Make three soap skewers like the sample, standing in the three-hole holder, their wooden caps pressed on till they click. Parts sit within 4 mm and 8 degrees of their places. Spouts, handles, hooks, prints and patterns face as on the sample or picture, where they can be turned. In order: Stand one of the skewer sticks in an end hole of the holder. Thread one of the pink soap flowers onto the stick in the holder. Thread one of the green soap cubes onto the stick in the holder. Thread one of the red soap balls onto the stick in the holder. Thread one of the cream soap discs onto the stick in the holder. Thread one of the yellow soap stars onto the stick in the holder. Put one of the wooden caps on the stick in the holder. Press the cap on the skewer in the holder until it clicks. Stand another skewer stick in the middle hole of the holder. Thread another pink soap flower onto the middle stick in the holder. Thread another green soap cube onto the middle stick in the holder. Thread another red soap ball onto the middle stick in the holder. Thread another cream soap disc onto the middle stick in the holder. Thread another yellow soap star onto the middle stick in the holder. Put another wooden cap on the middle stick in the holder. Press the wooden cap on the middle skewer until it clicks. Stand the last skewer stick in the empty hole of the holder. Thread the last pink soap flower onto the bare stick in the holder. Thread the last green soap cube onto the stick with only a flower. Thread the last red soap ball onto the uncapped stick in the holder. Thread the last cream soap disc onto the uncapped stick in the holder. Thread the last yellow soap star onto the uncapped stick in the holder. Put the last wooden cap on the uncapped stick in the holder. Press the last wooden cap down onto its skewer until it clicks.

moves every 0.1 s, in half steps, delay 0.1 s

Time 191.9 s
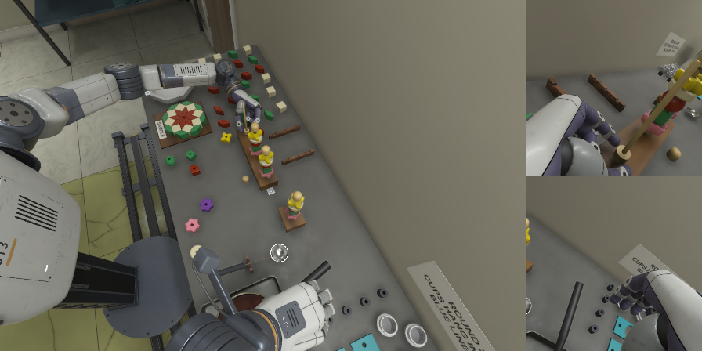C564 R509622250500600500593500537070t515505624i521589626m504590626r488590621l472592608e451595168 L484677386489544411401502514018t514476625i515431626m507455565r490458558l478459552e391643405

L460466553507506495500m499501507r500503504l501502505
L432462549512510495500i500497500m499500506r500502503
L408464533517514493500r500500502l501501504e421454539
L408472492521518492500r500500502l500500502e407446537
L418486448524518492500
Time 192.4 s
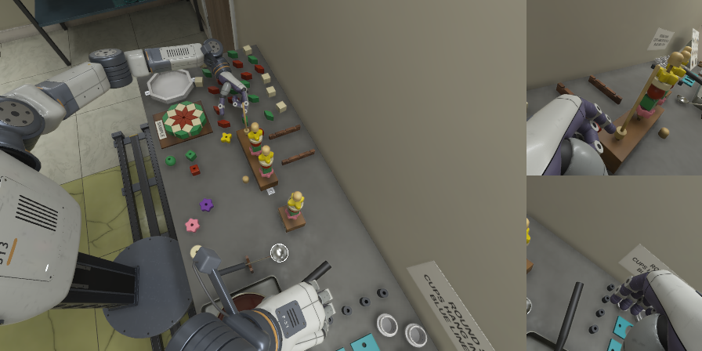C564 R509622251500600500593500537070t515505624i521589626m504590626r488590621l472592608e451595168 L470669396484553417403505522039t515491624i515416625m506457573r490461563l479461559e383635411

L440498411524518492500m500499501r500499501
L461506392519516493500r500499501
L473512384517516493500
L478514381517516493500r500499501
L480514385518514492500
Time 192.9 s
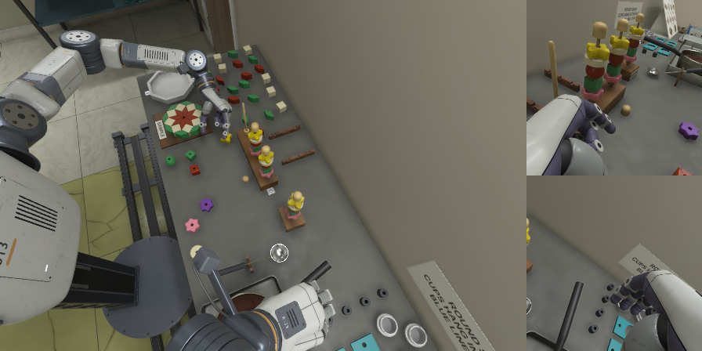C564 R509622250500600500593500537070t515505624i521589626m504590626r488590621l472592608e451595168 L457671373477568431407506537039t515491624i515416625m506456574r490460565l479461559e367625415

L481514383517514493500
L480514385517512493500
L480514382515512492500e522512496
L479512384515514492500
L479512384517514493500
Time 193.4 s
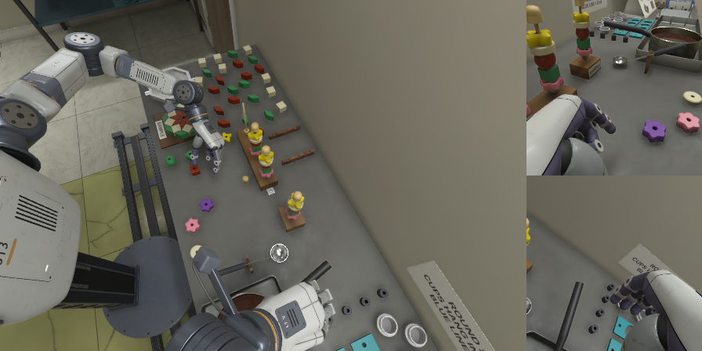C564 R509622250500600500593500537070t515505624i521589626m504590626r488590621l472592608e451595168 L452674347474578443412505547039t515491624i515416625m506456574r490460566l479461559e369627415

L480514385518512492500
L480516382518512492500
L480514385517514493500
L482512392517514493500
L484510413514510494500
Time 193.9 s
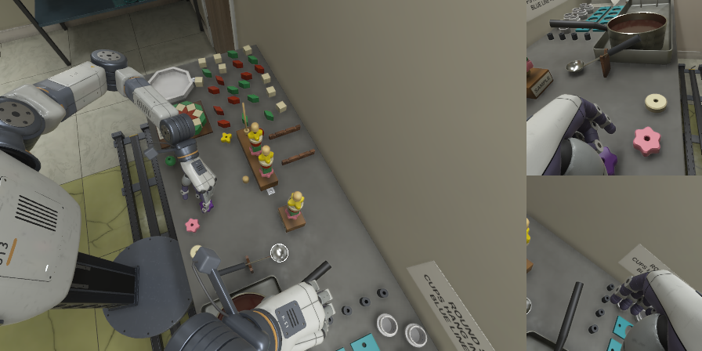C564 R509622250500600500593500537070t515505624i521589626m504590626r488590621l472592608e451595168 L446679315473588461420502559039t515491624i515416625m506456574r490460566l479461559e382637410

L488508438510506495500
L494506468
L499502489
hold
hold
